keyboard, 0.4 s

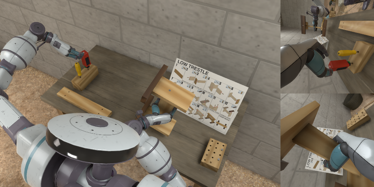R 95 994 774, 31 2 95, 90 30 -30, 24, tips 19 29 149, 30 80 151, 6 67 151. L -436 966 1150, 49 71 51, -70 -3 71, 57, tips 21 -19 153, 30 -97 154, 6 -96 154. Base. Camera 1222, -3 77 64, 100 4 0

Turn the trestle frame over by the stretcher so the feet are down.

R> a3 r2 s8 k8 l14 x15 L> x1
